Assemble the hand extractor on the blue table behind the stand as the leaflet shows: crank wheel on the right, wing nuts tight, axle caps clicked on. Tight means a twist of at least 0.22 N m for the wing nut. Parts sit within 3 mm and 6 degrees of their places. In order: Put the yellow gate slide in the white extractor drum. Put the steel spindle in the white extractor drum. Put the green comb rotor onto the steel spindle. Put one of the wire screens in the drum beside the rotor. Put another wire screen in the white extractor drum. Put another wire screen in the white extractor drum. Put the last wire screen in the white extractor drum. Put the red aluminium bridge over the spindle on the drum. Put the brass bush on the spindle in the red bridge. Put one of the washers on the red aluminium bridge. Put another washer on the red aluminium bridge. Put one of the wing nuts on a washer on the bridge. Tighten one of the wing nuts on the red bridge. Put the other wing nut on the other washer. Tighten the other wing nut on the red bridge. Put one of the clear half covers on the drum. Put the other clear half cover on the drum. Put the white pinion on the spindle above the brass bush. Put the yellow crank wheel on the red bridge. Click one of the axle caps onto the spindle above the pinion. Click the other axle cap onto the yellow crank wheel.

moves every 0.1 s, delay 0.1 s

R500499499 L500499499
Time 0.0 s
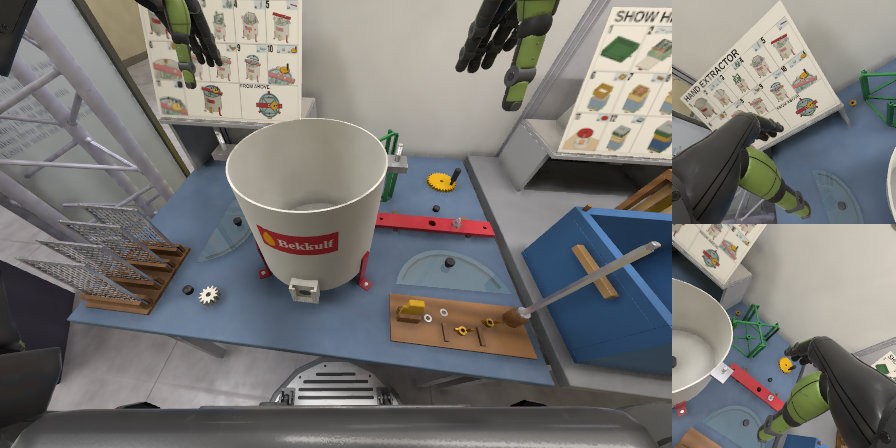C550 R542523322500600500500500600096t515488623i521606624m504606625r487607622l472604602e608506272 L441533368500600500500500400096t515512623i521394624m504394625r487393622l472396602e400528297

B497502499
B491508497
B482515495
B473523492
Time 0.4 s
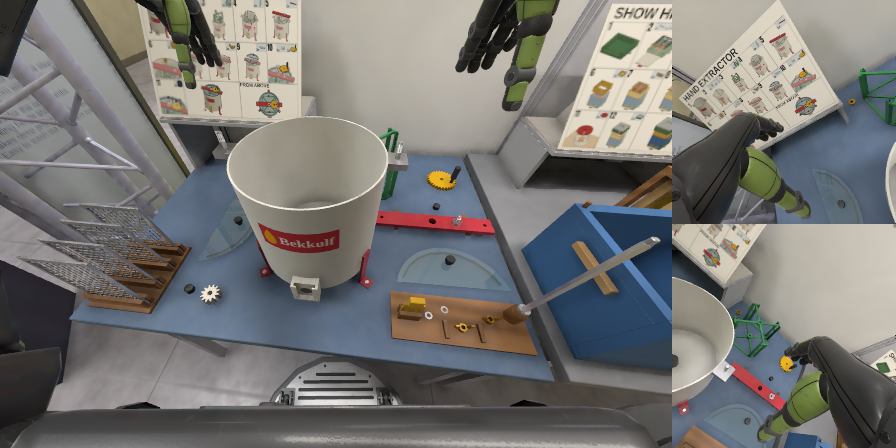C550 R542523322499600499499501600096t515488623i521606624m504606625r487607622l472604602e607506272 L441533368500600500500500400096t515512623i521394624m504394625r487393622l472396602e399528297

B465529490
B459534488
B455538487
B452541486
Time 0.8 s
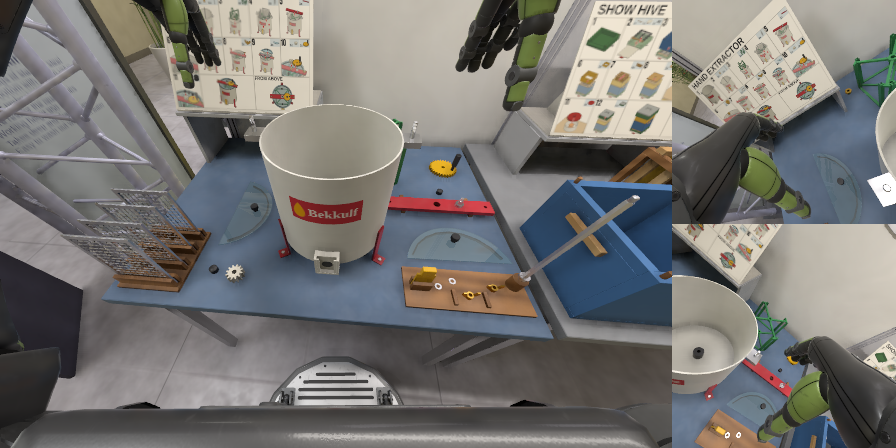C550 R542522322500600500499500600096t515488623i521606624m504606625r487607622l472604602e609506275 L441533368500600500500500400096t515512623i521394624m504394625r487393622l472396602e401528299

B452541486
B453541486
B455539486
B459535487
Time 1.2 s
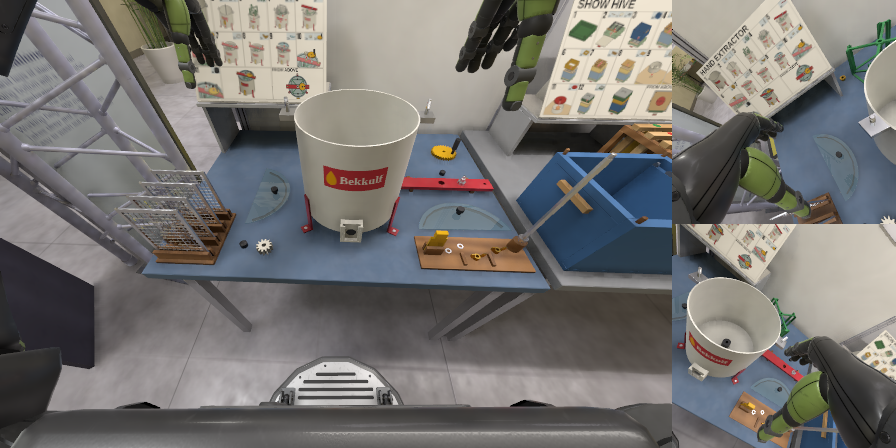C550 R542522322500600500500500600096t515488623i521606624m504606625r487607622l472604602e608506273 L441533369500600500500500400096t515512623i521394624m504394625r487393622l472396602e400528297

B465529490
B472523492
B480517494
B489510496
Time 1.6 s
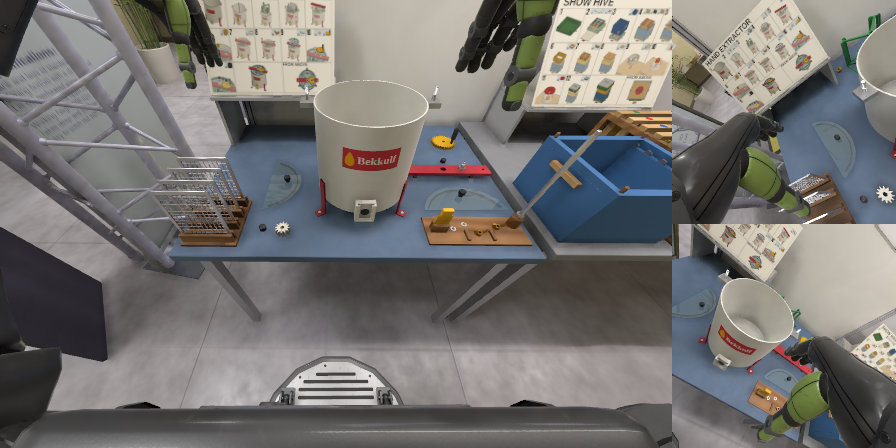C550 R542522322500600500500500600096t515488623i521606624m504606625r487607622l472604602e609506273 L441533369500600500500500400096t515512623i521394624m504394625r487393622l472396602e400528298

hold
hold
hold
hold
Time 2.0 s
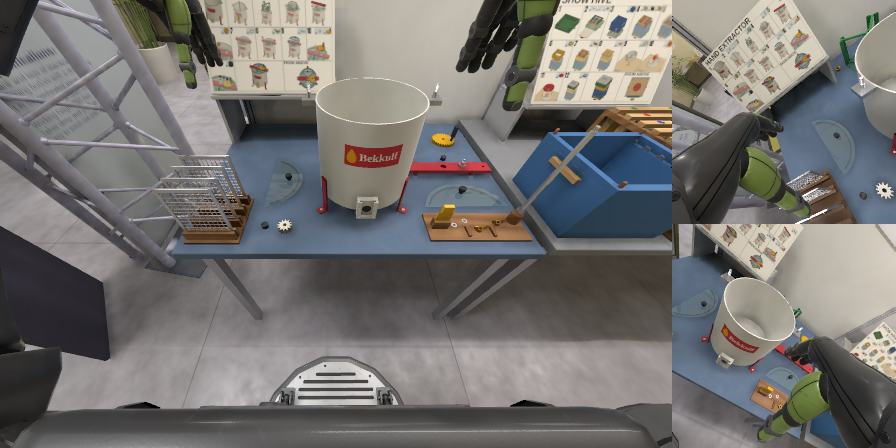C550 R542523322500600499500501600096t515488623i521606624m504606625r487607622l472604602e608506272 L441533368500600500500500400096t515512623i521394624m504394625r487393622l472396602e400528297

hold
hold
Ri499500500m500495500r500499500
Ri497500500m500471496r500482501l500495503
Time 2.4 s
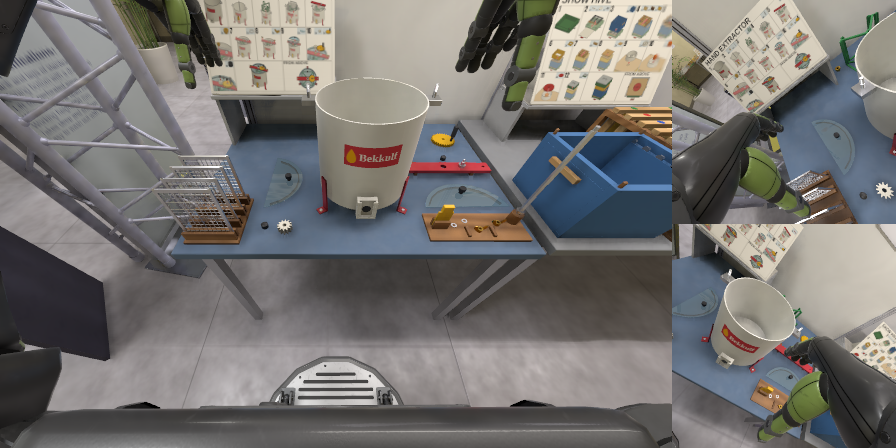C550 R542522322500600500499500600096t515488623i521606624m504605625r487606622l472604602e608506272 L441533368500600500500500400096t515512623i521394624m504394625r487393622l472396602e400528297

Ri495500500m501447477r501452490l503467506
Rm502449460r502439461l507440489
Ri497500500m502471456r502458450l507444459
Rl502473455
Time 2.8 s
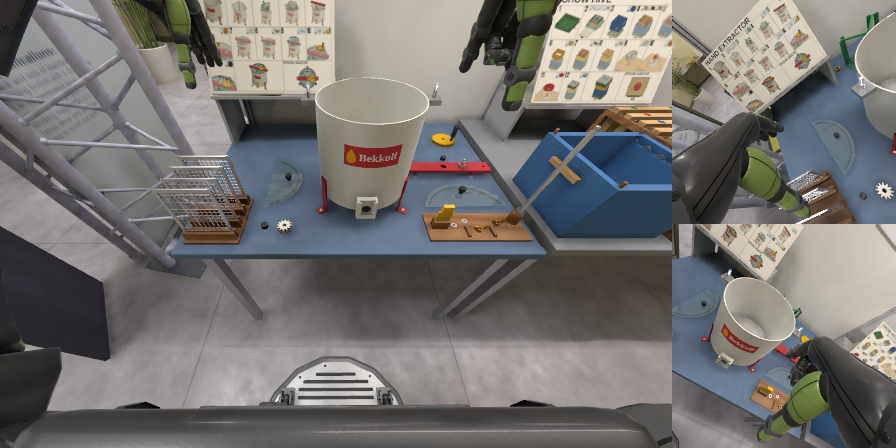C550 R542523322500600500500500600072t515488623i516604624m506546586r489542585l478543590e608506272 L441533368500600500500500400096t515512623i521394624m504394625r487393622l472396602e400528297

Rm500499490r501498482l501496474
Rm500499497
R501500500t500504501i500493501r500500495l501500496 L499499498
R503507502500495498500t500512501i500484501 L493496488
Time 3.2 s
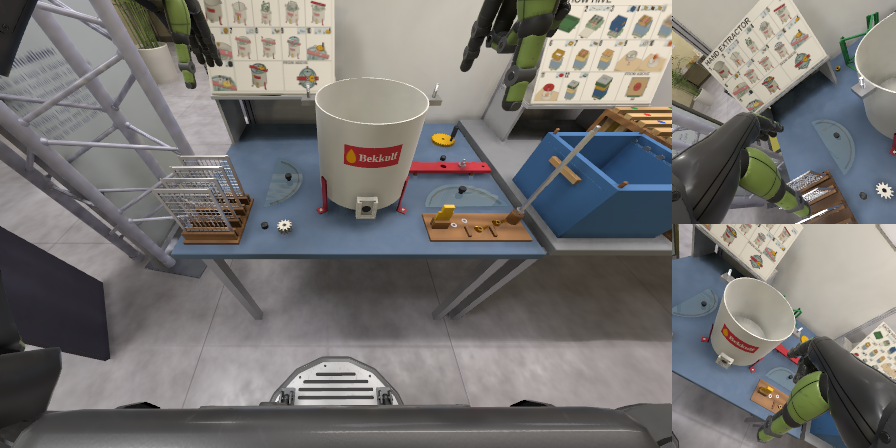C550 R542523322500600500499500600070t515489623i515603624m506544575r490540567l479539563e608506272 L441533368500600500500500400096t515512623i521394624m504394625r487393622l472396602e399528297

R506515505500490495500t500514501i500485501 L484493476
R509521507501486493500t500513500i500487500 L476490467
R510524509502484492500t500512500i500487500 L472489462
R511526510502484492500t500513500i500494500 L472489460
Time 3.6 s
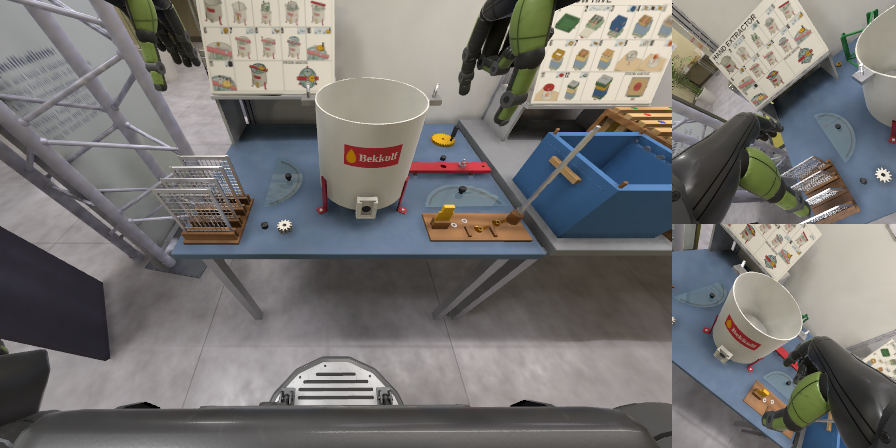C550 R546530325508600501483500599045t515504624i515585625m506543574r490540566l479539560e611511273 L433530358500600501500501400096t515512623i521394624m504394625r487393622l472396602e393529292

R511526510502484492500t500506500i500495500 L472488460e476498471
R512526509503483492500t500504500i500497500 L472488460e476495466
R512526508504483492500t500503500 L471489459e479498468
R512526508504483492500 L471490459e481500467
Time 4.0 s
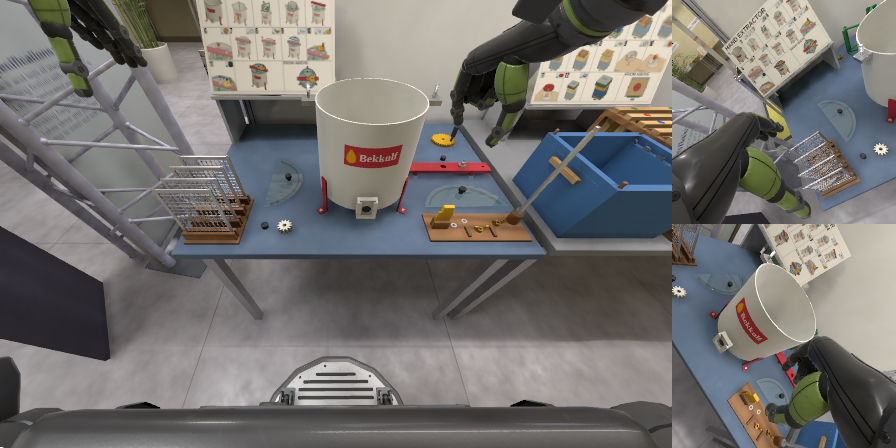C550 R551542330519598508458501591033t515513624i515578625m506543574r490540566l479539560e616519273 L420526340500600501500501400096t515512623i521394624m504394625r487393622l472396602e382529279

R511526509504483493500t500504500i500494500l500500499 L473492461e483502468
R512526509505484493500t500501500i499500500 L480493471
R512526509506484493500i500501500 L490494484
R513527510506483494500i500503500 L497496494
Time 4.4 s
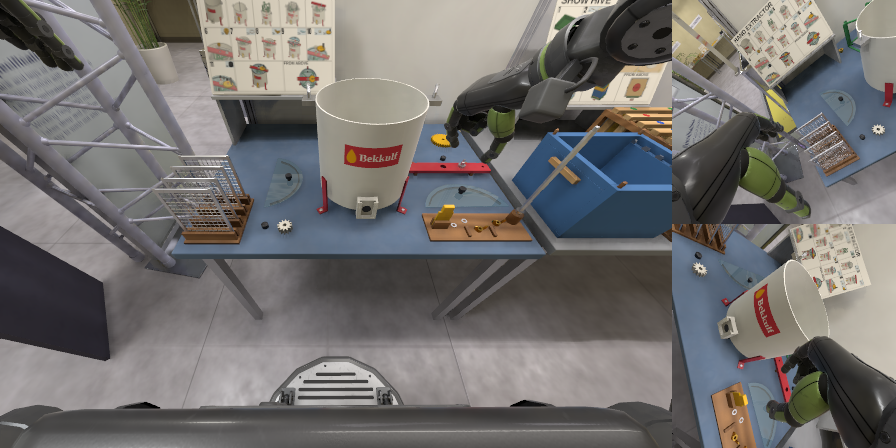C550 R557555336527593523434500575029t515516624i515576625m506543574r490540566l479539559e623530270 L410522326500600501500501400096t515512623i521394624m504394625r487393622l472396602e374531266

R514527510506483495500
R513527509506483495500
R513527508507483495500
R513526509507484495500
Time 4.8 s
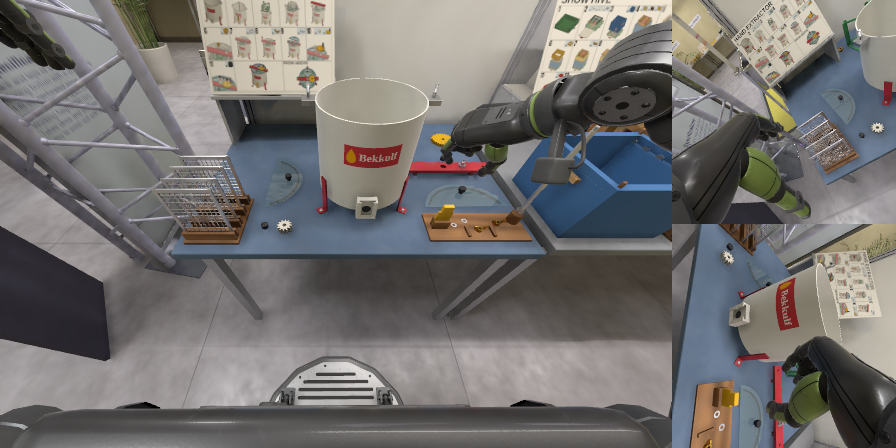C550 R562566340527589537419500558029t515516624i515577625m506543574r490540566l479539559e627538265 L410522325500600500500500400096t515512623i521394624m504394625r487393622l472396602e374530266

R513526509507484496500
R514527509508483496500
R514528509508483497500 L500499500
R514527509508483497500
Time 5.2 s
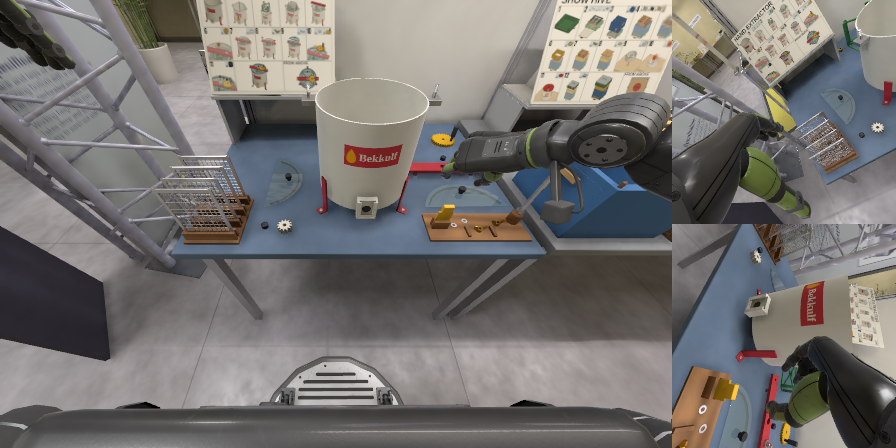C550 R568579346519582555406500533029t515516624i515577625m506543574r490540566l479539559e631547257 L410522325500600500500500400096t515512623i521394624m504394625r487393622l472396602e374530266

R513527508508483497500
R512528507508482498500
R511529507508483499500
R508529505507487499500
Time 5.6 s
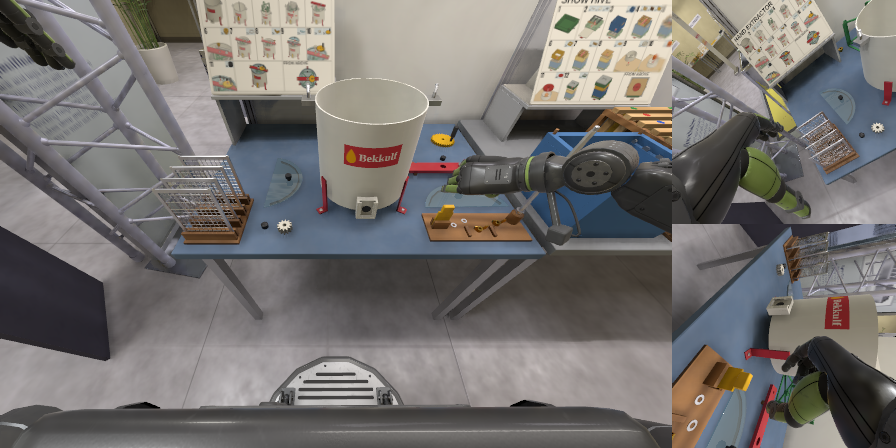C550 R572590349507575566401500511029t515516624i515577625m506543574r490540566l479539559e632550254 L409522326500600500500500400096t515512623i521394624m504394625r487393622l472396602e374530266

R504526502505492499500
R502516500502496500500
hold
R500500499
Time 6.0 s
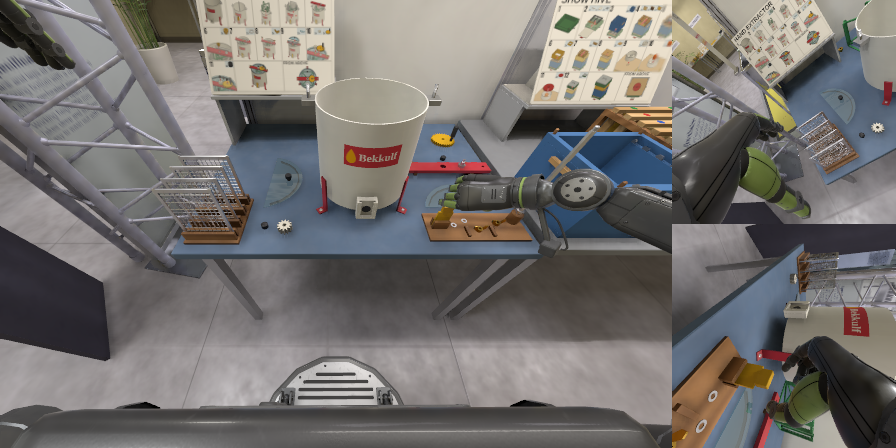C550 R574599351500571571400500501029t515516624i515577625m506543574r490540566l479539559e632553253 L409522326500600500500500400096t515512623i521394624m504394625r487393622l472396602e374530266

hold
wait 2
R499498500 L500499499
hold
hold
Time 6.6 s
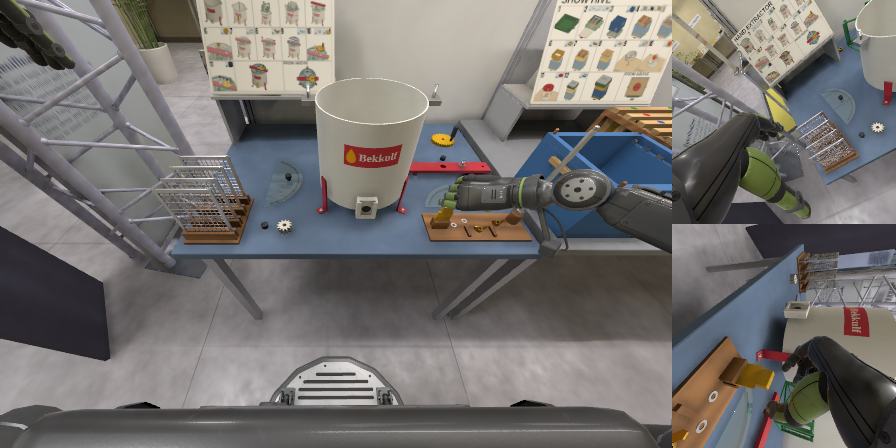C550 R574598351500571571400500501029t515516624i515577625m506543574r490540566l479539559e632553253 L409522325500600500500500400096t515512623i521394624m504394625r487393622l472396602e374530266

hold
R496506501t500505500i500495500e499497504 L500499500e500500500
R493513502500501500500
R495515502t500505500i500495500
R499516500500501500500t500504500i500495500
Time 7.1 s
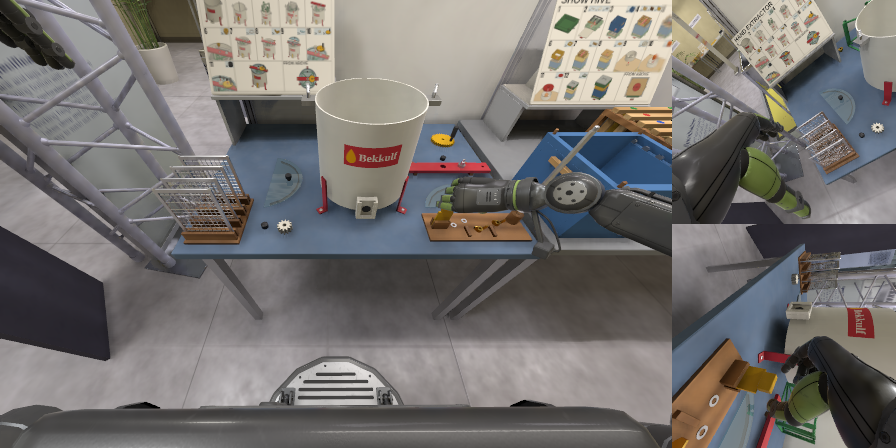C550 R572602351501571571400500502023t515520624i515573625m506543574r490540566l479539559e631552255 L410522325500600500500500400096t515512623i521394624m504394625r487393622l472396602e374530266

R500509500t500504500i500495500
Rt500504500i500495500
Rt500504500i500495500
Rt500505500i500495500
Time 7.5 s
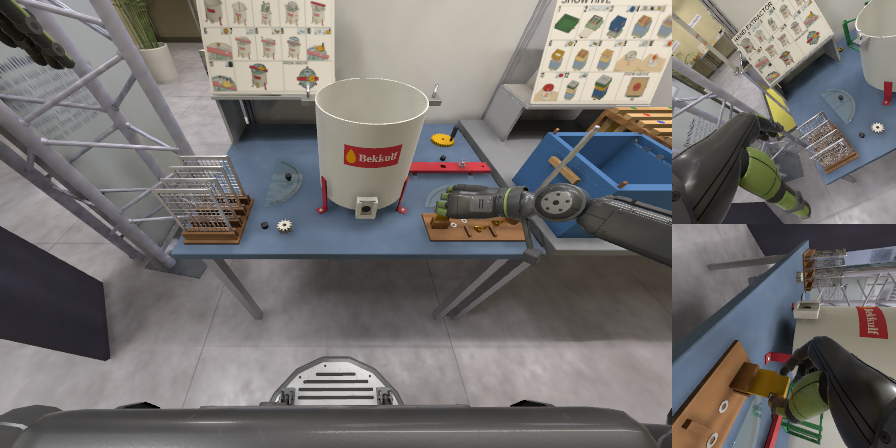C550 R572606351502571571400500503017t515524625i515568625m506543574r490540566l479539559e631553256 L410522325500600500500500400096t515512623i521394624m504394625r487393622l472396602e374530266

Rt500505500i500495500
Rt500505499i501494499
Rt501514496i502485495m500500497r500500498l500501498
Rt502523492i504477491r500500497l501500497
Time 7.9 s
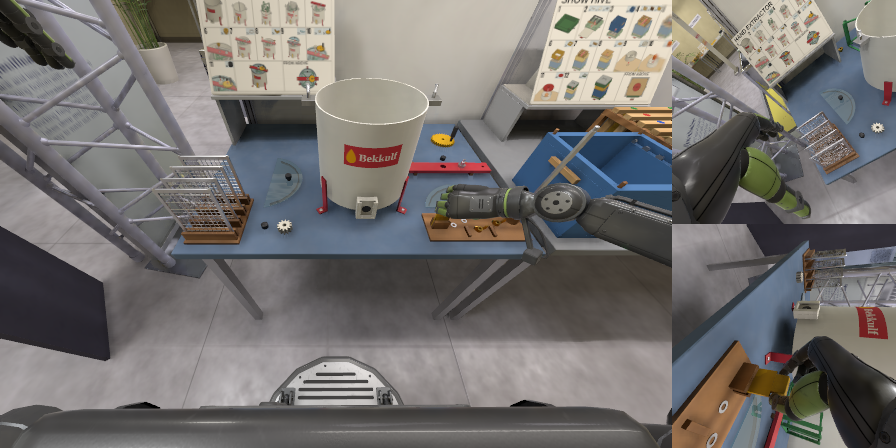C550 R572606351502571571400500503014t515526625i515566626m506543574r490540566l479539559e631553256 L410522325500600500500500400096t515512623i521394624m504394625r487393622l472396602e374530266

Rt502524492i504477491m500500497r500500497l501501497
Rt502526491i503477491m500500497r500500497l501501497
Ri502476491m500500497r500500497
Rm500500497r500500497l500500498
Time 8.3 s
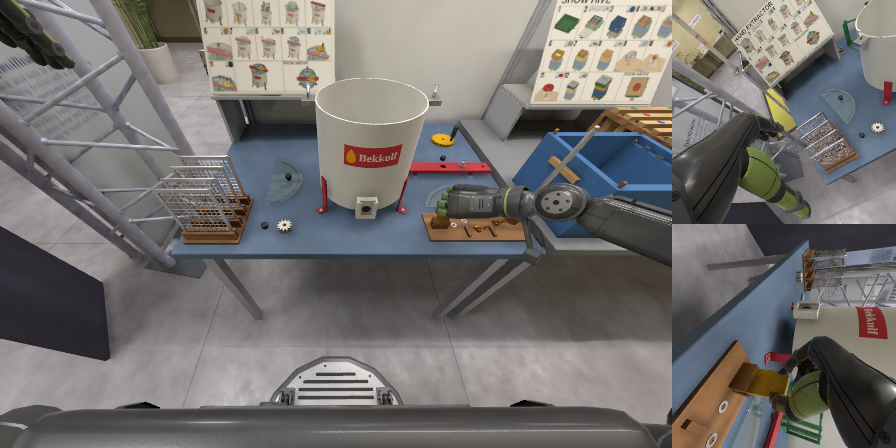C550 R572606351502571571400500503012t515527624i515564625m506543570r490540562l479540555e631553256 L410522325500600500500500400096t515512623i521394624m504394625r487393622l472396602e374530266

Rm500500497r500501497l500500498
hold
R500497500t502524492m500500497r500501497l500501498
R500487500
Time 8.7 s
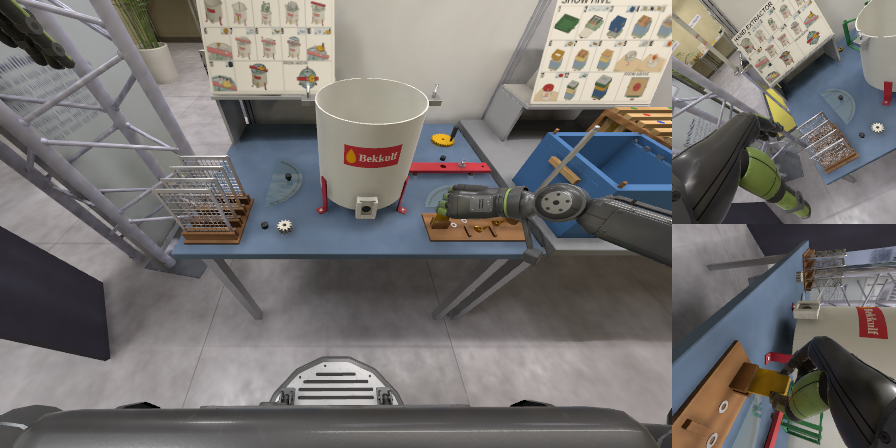C550 R572606351502571571400500503012t515528624i515564625m506544566r490541558l479540553e631553256 L410522325500600500500500400096t515512623i521394624m504394625r487393622l472396602e374530266

R500473500
R498459500500500499500m500501498r500501499l500501499
R495450500500500498500
R489447500500500498500
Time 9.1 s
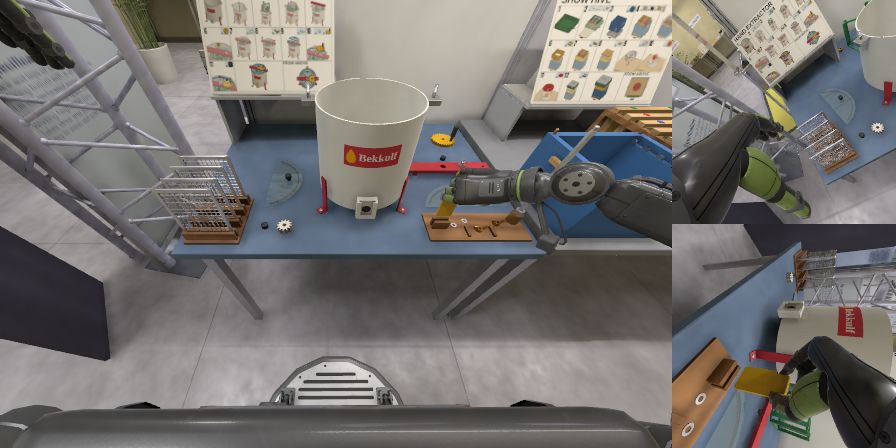C550 R571592352502571571400501502012t515528624i515564625m506544563r490542556l478542551e631551255 L410522325500600500500500400096t515512623i521394624m504394625r487393622l472396602e374530266

R483448499500500498500e496484510
R479449499500500498500
R476450499500500498500
R472452499
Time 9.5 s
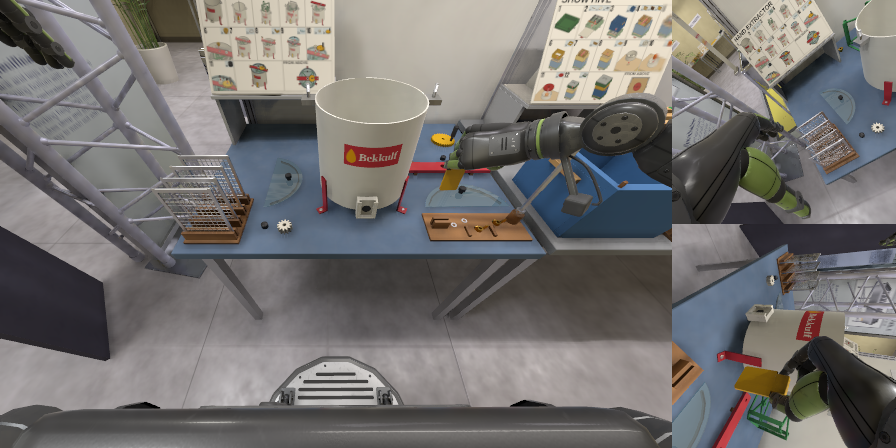C550 R562567351504570571400504502012t515528624i515564625m506545563r490542556l478542551e629543261 L410522325500600500500500400096t515512623i521394624m504394625r487393622l472396602e374530266

R470453499500500498500
R468455499
R467456498500500498500
R465457498e479469522 L500499499
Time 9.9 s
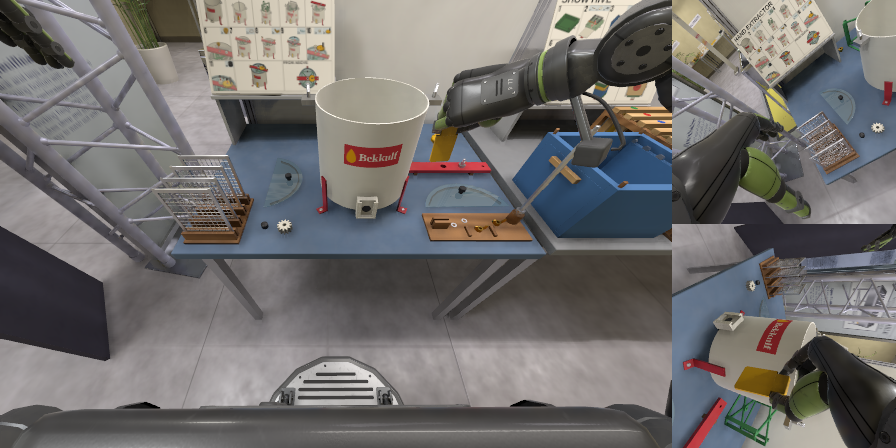C550 R548547350507571570400508502012t515528624i515564625m506545563r490542556l478542551e622533272 L410522325500600500500500400096t515512623i521394624m504394625r487393622l472396602e374530266

R464458498501500499500e476467520
R461461497501499498500e473468520
R458469497500499498500e470470520
R457489497500500498500
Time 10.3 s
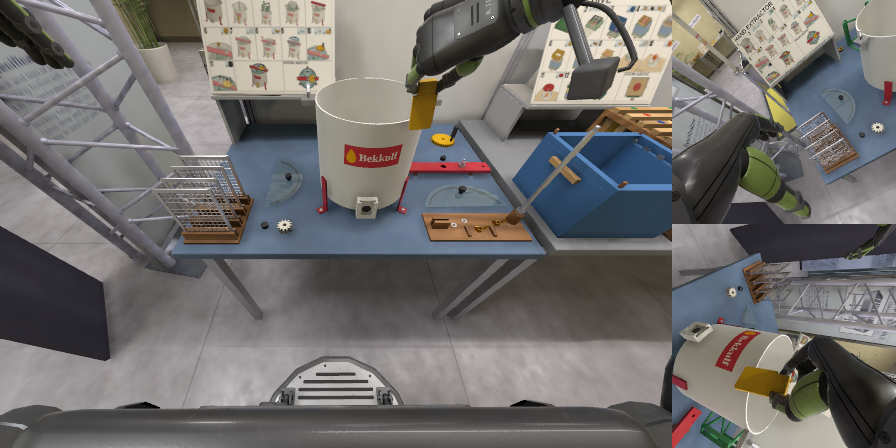C550 R533532349508570571401510501012t515528624i515564625m506545563r490542556l478542551e614522278 L410522325500600500500500400096t515512623i521394624m504394625r487393622l472396602e374530266

R460512498
R473533498501499498500
R487547498501499498500e498509508
R495553499e503514506
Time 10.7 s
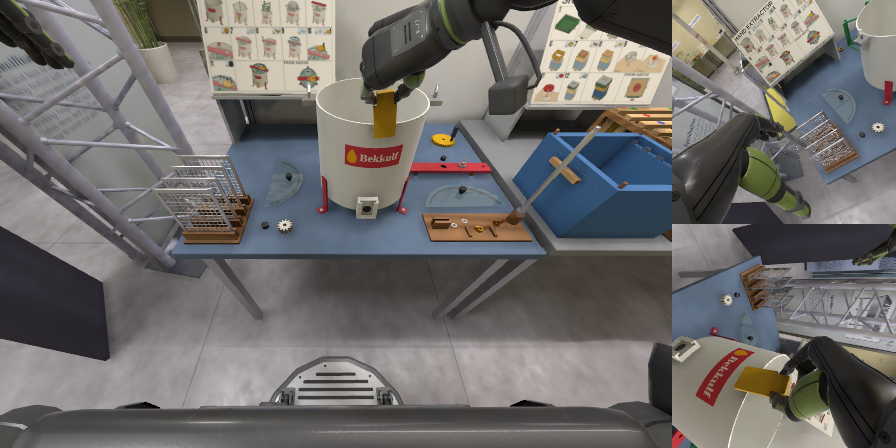C550 R519544349511570571401514501012t515528624i515564625m506545563r490542556l478542551e605517287 L410522325500600500500500400096t515512623i521394624m504394625r487393622l472396602e375530266

R499554499500500499500e504517507
R500554498500499498500e503519508
R500552498500499498500e502519508
R501545499e501517507
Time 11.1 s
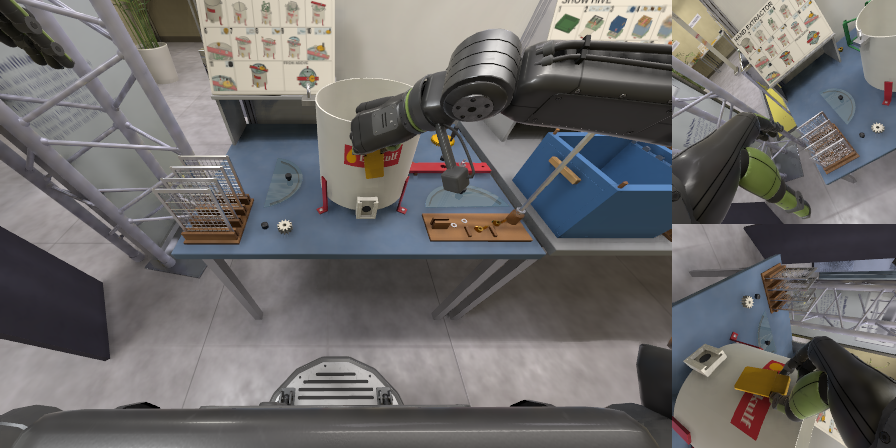C550 R518565349512570571401516500012t515528624i515564625m506545563r490542556l478542551e606523289 L410522325500600500500500400096t515512623i521394624m504394625r487393622l472396602e374530266

R501534499500500499500
R501518499
R501505499
hold
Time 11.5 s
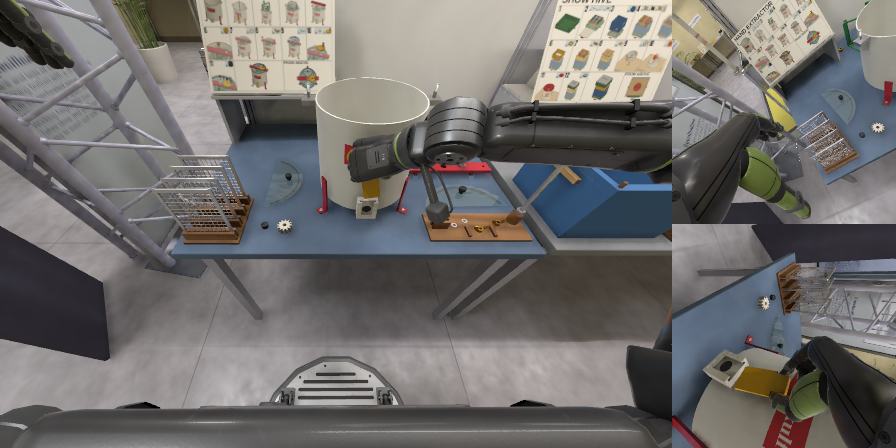C550 R518577349513570571402517501012t515528624i515564625m506545563r490542556l478542551e606529292 L409522325500600500500500400096t515512623i521394624m504394625r487393622l472396602e374530266

hold
hold
hold
R502498499
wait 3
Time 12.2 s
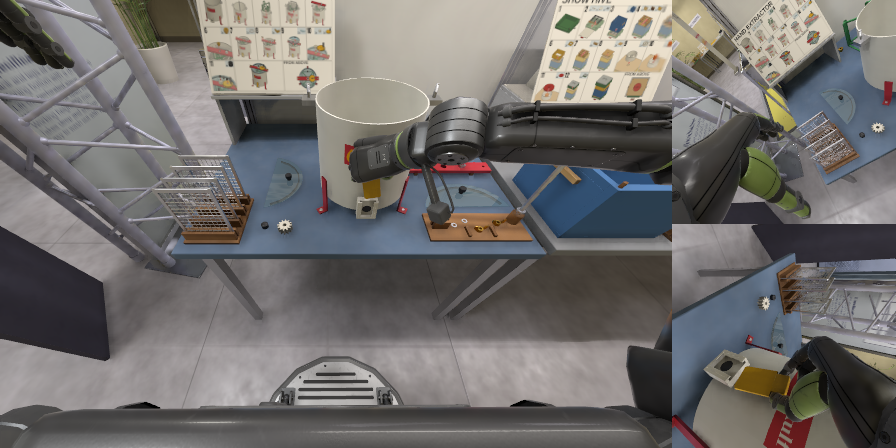C550 R518577349513570571402517500012t515528624i515564625m506545563r490542556l478542551e606529292 L410522325500600500500500400096t515512623i521394624m504394625r487393622l472396602e374530266

R501500500
R500503501500500501500
R500504501500500502500
R500504501500500502500
R501504500
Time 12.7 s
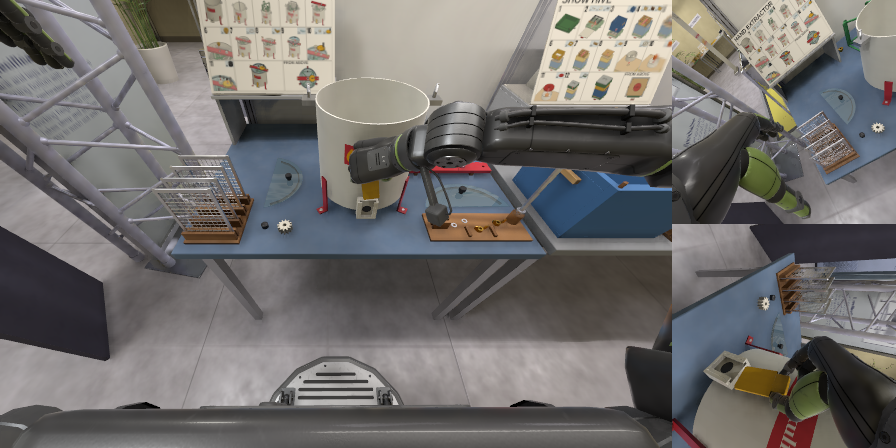C550 R518579349511570571401515500012t515528624i515564625m506545563r490542556l478542551e606531292 L410522325500600500500500400096t515512623i521394624m504394625r487393622l472396602e374530266

R501505499
R501504499
R501502500
R501500501
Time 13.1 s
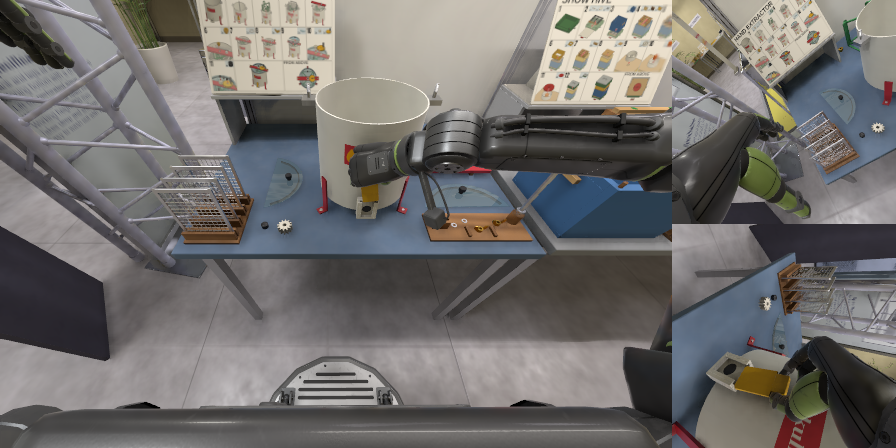C550 R518581349511570570401515500012t515528624i515564625m506545563r490542556l478542551e607532292 L410522325500600500500500400096t515512623i521394624m504394625r487393622l472396602e374530266

R500499502
hold
R499499500
R498499499
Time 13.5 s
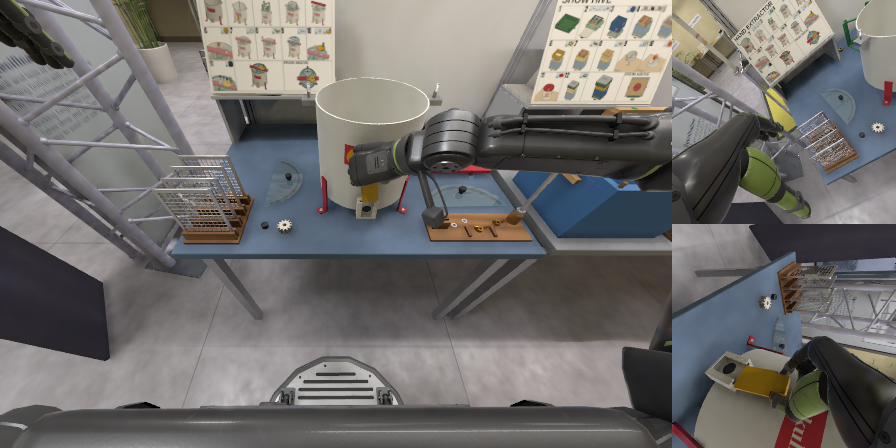C550 R518581350511570570401515500012t515528624i515564625m506545563r490542556l478542551e606532293 L410522325500600500500500400096t515512623i521394624m504394625r487393622l472396602e374530266

R498500499500500501500
R500501499500500503500
R503502499500500505500
R506503499500500506500
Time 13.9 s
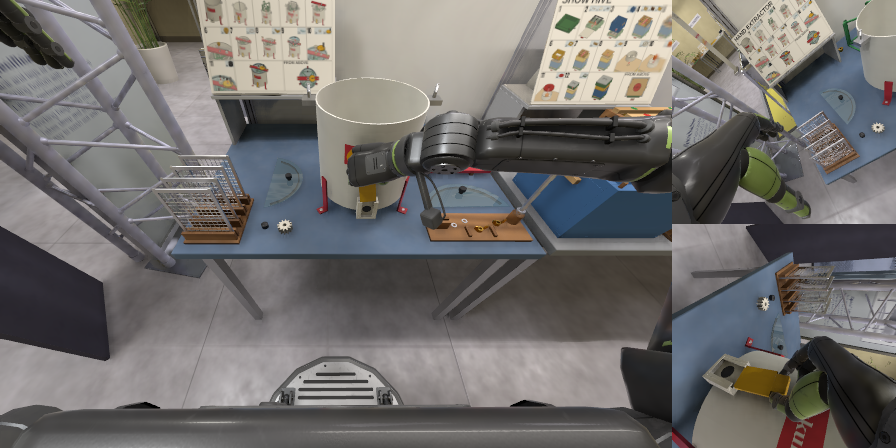C550 R517582350509571570401512500012t515528624i515564625m506545563r490542556l478542551e606533293 L410522325500600500500500400096t515512623i521394624m504394625r487393622l472396602e375530266

R507502499500500507500
R507503498500500507500
R505503498500500507500
R504504499500500506500t501524492r499501499
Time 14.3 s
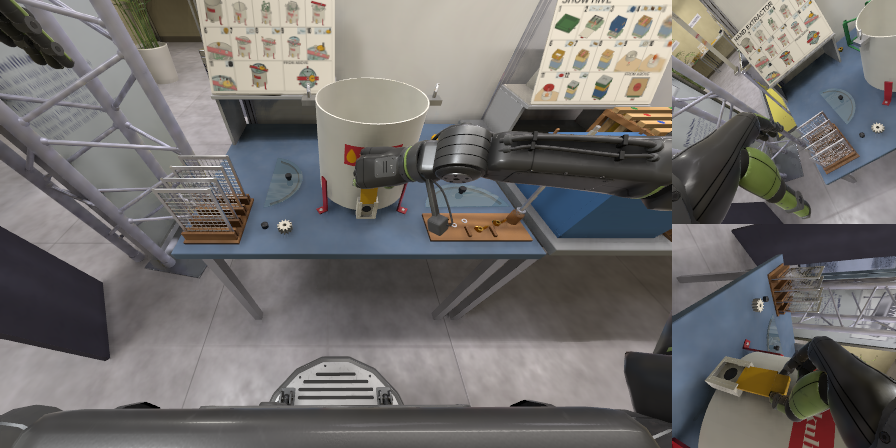C550 R519583350502571570400502501012t515528624i515564625m506545563r490542556l478542551e611537290 L410522325500600500500500400096t515512623i521394624m504394625r487393622l472396602e374530266

R503504499
R502504499
R501505499
R501505499
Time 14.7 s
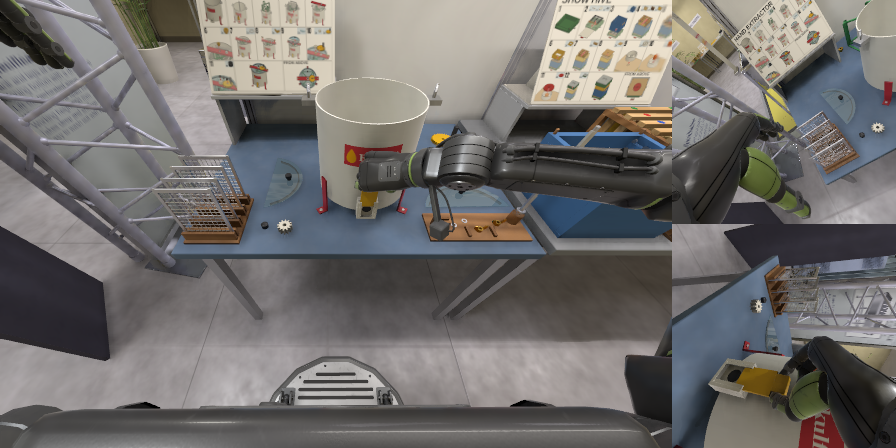C550 R520586350499571570400498501012t515528624i515564625m506545563r490543556l478542551e613541288 L410522325500600500500500400096t515512623i521394624m504394625r487393622l472396602e374530266

R501505499
R501505499
R501505499
R501504499
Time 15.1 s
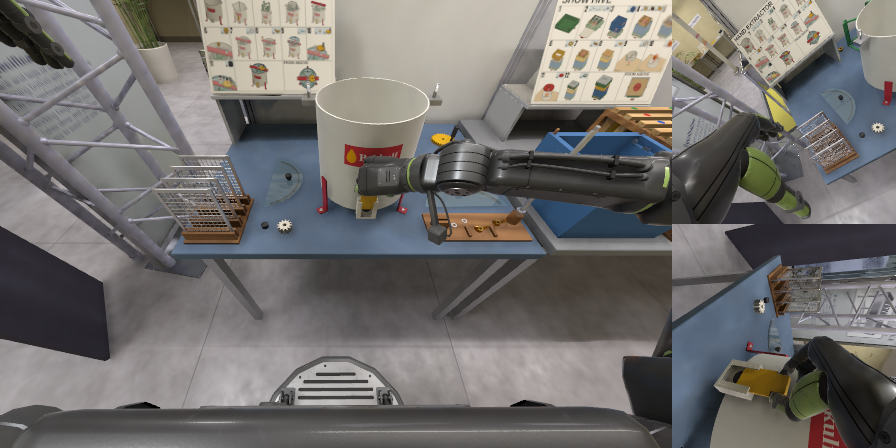C550 R520588350499571570400498501012t515528624i515564625m506545563r490543556l478542551e613542288 L410522325500600500500500400096t515512623i521394624m504394625r487393622l472396602e374530266

R501505499
R501505499
R501505500
R501505499
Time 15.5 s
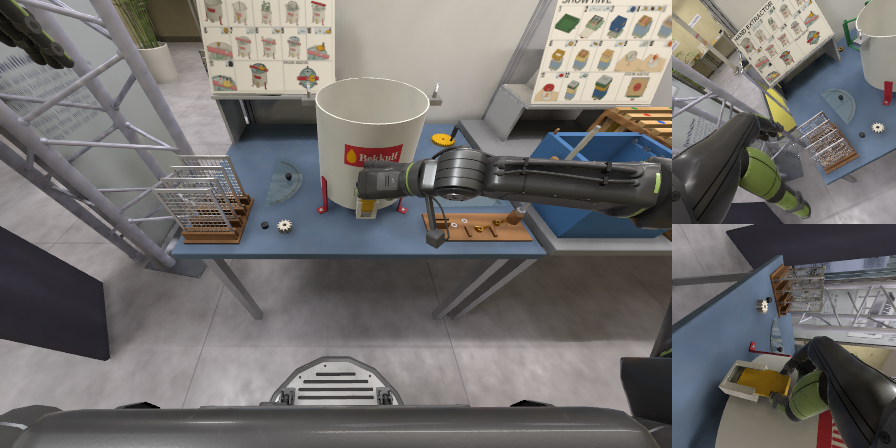C550 R520591350499571570400498501012t515528624i515565625m506545563r490543556l478542551e613544289 L410522325500600500500500400096t515512623i521394624m504394625r487393622l472396602e374530266

R501505499
R501505499
R501505499
R501504499
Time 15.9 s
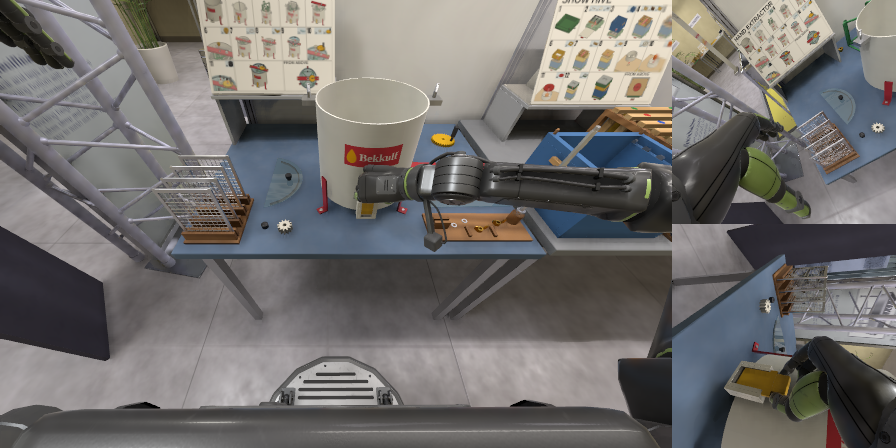C550 R520593350499571570400498501012t515528624i515565625m506545563r490543556l478542551e613546289 L410522325500600500500500400096t515512623i521394624m504394625r487393622l472396602e374530266

R501503499
R501502499
R501501499
R501501499
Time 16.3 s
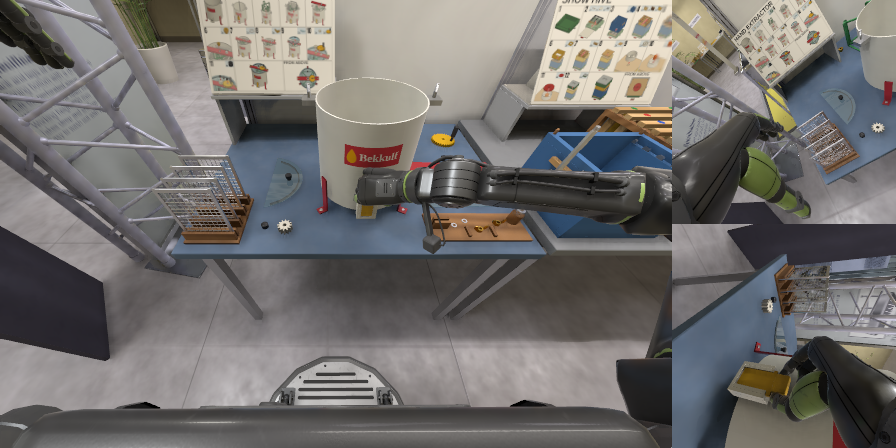C550 R520595350499571570400498501012t515528624i515565625m506545563r490543556l478542551e613546289 L410522325500600500500500400096t515512623i521394624m504394625r487393622l472396602e374530266

hold
hold
R501499499
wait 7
Rt501519494i503480493
Rt500508498i501492498
Rt500499500i500501500
Rt500497500i500503500
Rt500495500i500504500
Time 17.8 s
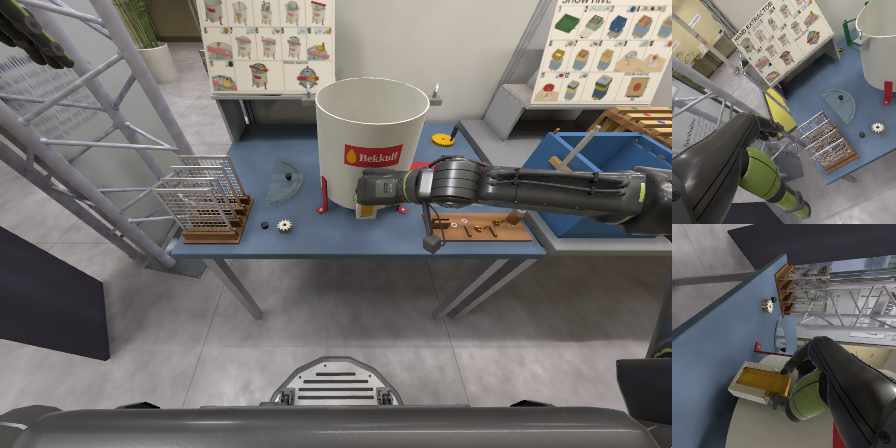C550 R520595350499571570400498501015t514526624i515567626m506545563r490543556l478542551e613546289 L410522325500600500500500400096t515512623i521394624m504394625r487393622l472396602e374530266

Rt500489500i500511500m500499505r500499502l500500502
Rt500492500i500509500m500499506r500498506l501498505
Ri500505500m500500507r500499504l500499503
Rm500500506r500499507l501498505
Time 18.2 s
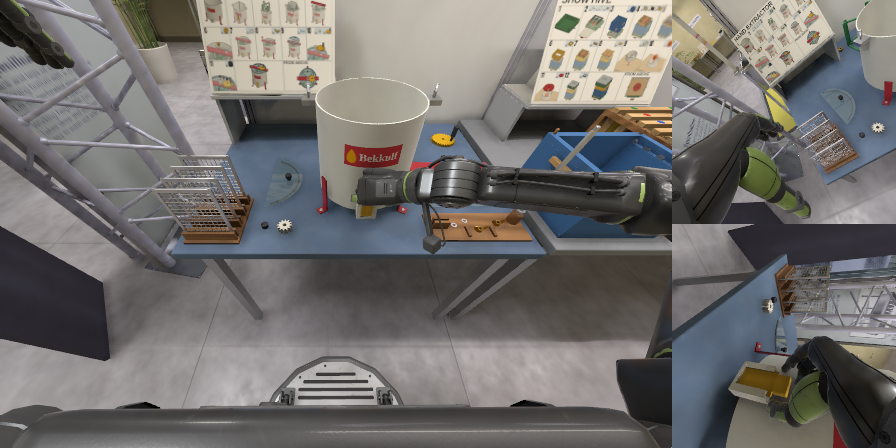C550 R520595350499571570400498501029t514517624i515577626m506544569r490541560l478540555e613546289 L410522325500600500500500400096t515512623i521394624m504394625r487393622l472396602e374530266

Rt501500500m500500505
hold
Rr500500502l500500502
R500498499
R501494494
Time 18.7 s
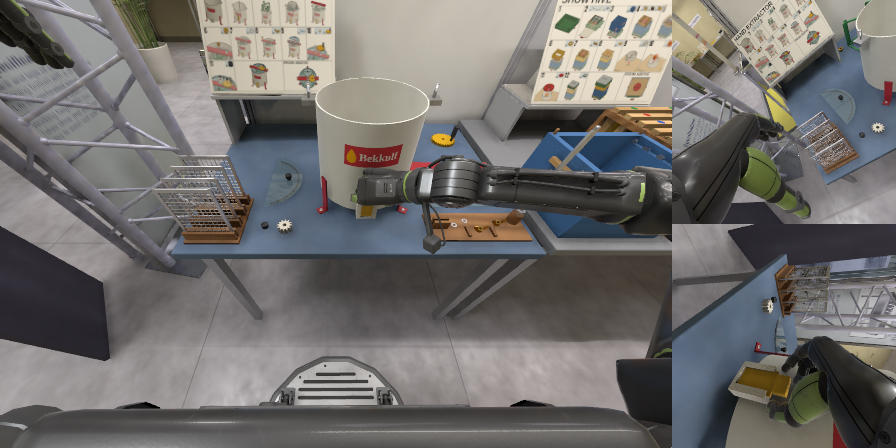C550 R520595350499571570400498501029t515517624i515577626m506543574r490540565l479539559e613546289 L410522325500600500500500400096t515512623i521394624m504394625r487393622l472396602e374530266

R501489488
R501482481
R501477477
R501483484
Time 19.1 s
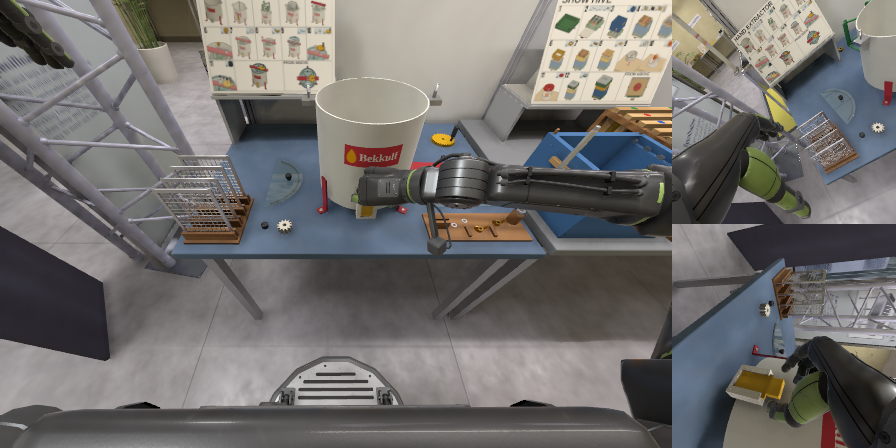C550 R520589344499571570400498501029t515517624i515577626m506543574r490540566l478539559e615543286 L410522325500600500500500400096t515512623i521394624m504394625r487393622l472396602e374530266

R501493494
hold
hold
hold
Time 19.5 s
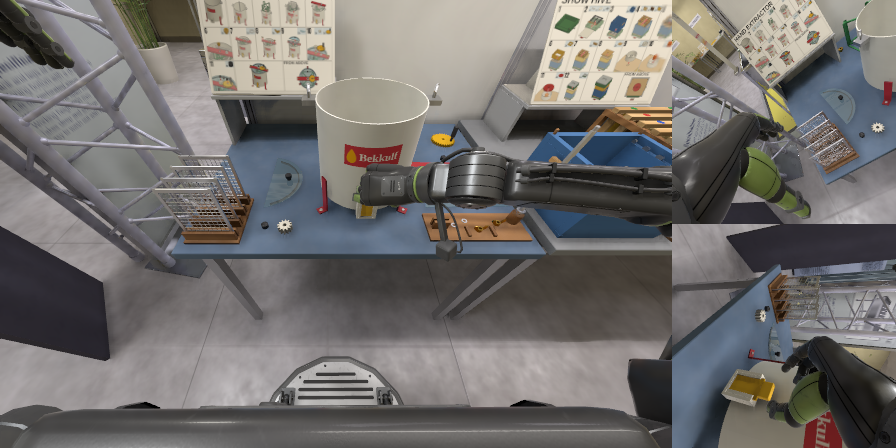C550 R520586341499571570400498501029t515517624i515577626m506543574r490540566l478539559e616543285 L410522325500600500500500400096t515512623i521394624m504394625r487393622l472396602e374530266

hold
R500499499
hold
R500500499
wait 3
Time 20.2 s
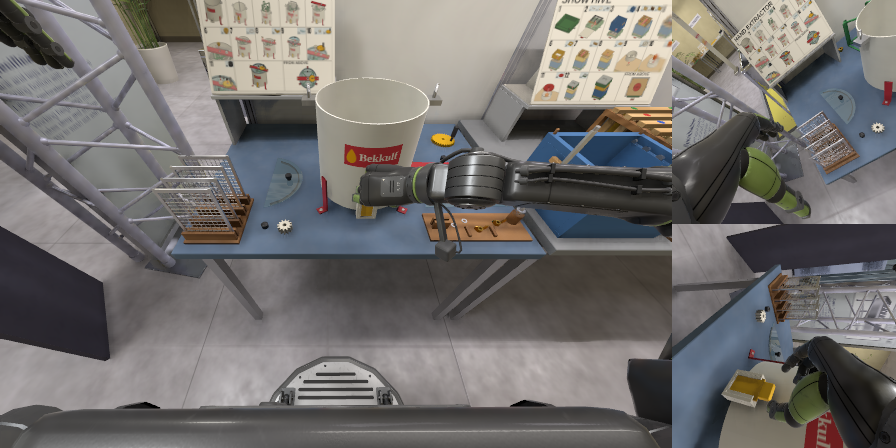C550 R520586341499571570400498501029t515517624i515577626m506543574r490540566l478539559e616543285 L410522325500600500500500400096t515512623i521394624m504394625r487393622l472396602e374530266

R500496500 L501496499
R500491500e500492500 L501491499e500492501
R501486499e501486499 L501486499e500486500
R501481499e501482499 L501481500e500482500
R501477499e500479499 L500477499e501479501
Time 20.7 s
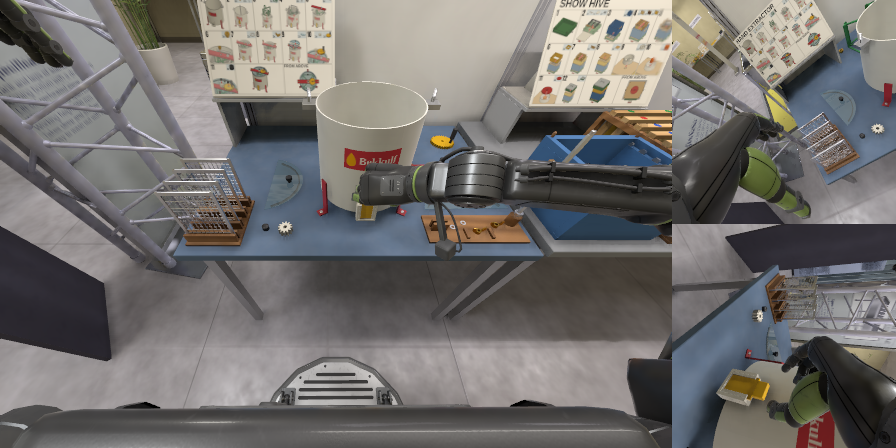C550 R520586341499571570400498501029t515517624i515577626m506543574r490540566l478539559e616541285 L410521325500600500500500400096t515512623i521394624m504394625r487393622l472396602e375529266

R501475500e500478499 L501475499e502477502
R501479500e500481499 L501478499e501480502
R500480499e500481500 L501479499e501481501
R500483499e500483500 L501483499e500483500
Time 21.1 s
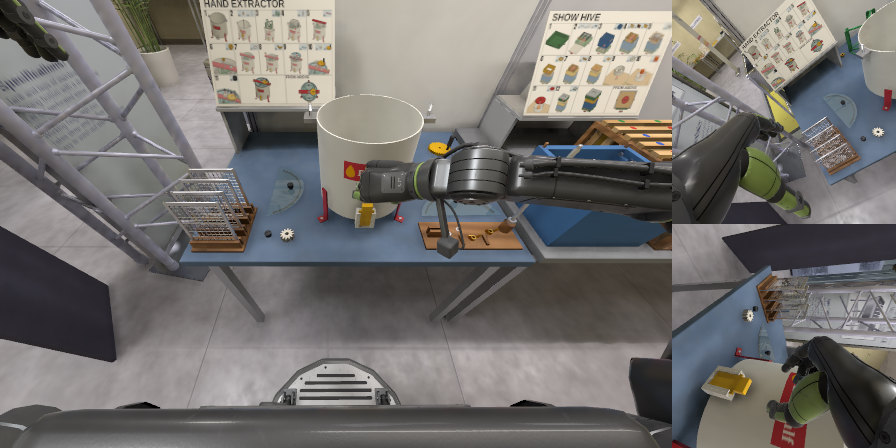C550 R520584341499571570400498501029t515517624i515577626m506543574r490540566l478539559e616540285 L409520325500600500500500400096t515512623i521394624m504394625r487393622l472396602e375528267

R501484499e501484500 L501484499e499484500
R501481499e501482500 L500481499e499481500
R500477499e500478500 L501476499e500477500
R500477499e500478500 L501476499e501477500
